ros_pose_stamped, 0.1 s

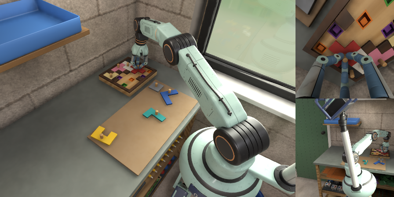R -407 -603 56, 2 -5 -100, 17 -98 5, 8, tips 0 -11 146, 10 6 146, -11 7 146. Base. Camera 430 -88 737, -64 -33 -69, -51 86 7
pose: {position: {x: -0.4071, y: -0.6029, z: 0.0557}, orientation: {x: 0.996, y: 0.086, z: 0.010, w: 0.025}}
gripper: {position: 0.0078}
thumb: {thumb_x: 0.0000, thumb_y: -0.0107, thumb_z: 0.1459}
index: {index_x: 0.0104, index_y: 0.0060, index_z: 0.1460}
middle: {middle_x: -0.0111, middle_y: 0.0067, middle_z: 0.1458}
base: {forward: 0.0000, left: 0.0000, turn_left: 0.000}

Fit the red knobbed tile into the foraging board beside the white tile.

pose: {position: {x: -0.4071, y: -0.6029, z: 0.0527}, orientation: {x: 0.996, y: 0.086, z: 0.010, w: 0.024}}
gripper: {position: 0.0000}
thumb: {thumb_x: 0.0000, thumb_y: 0.0033, thumb_z: 0.1380}
index: {index_x: -0.0086, index_y: -0.0030, index_z: 0.1330}
middle: {middle_x: 0.0065, middle_y: -0.0037, middle_z: 0.1343}
base: {forward: 0.0002, left: 0.0002, turn_left: 0.000}
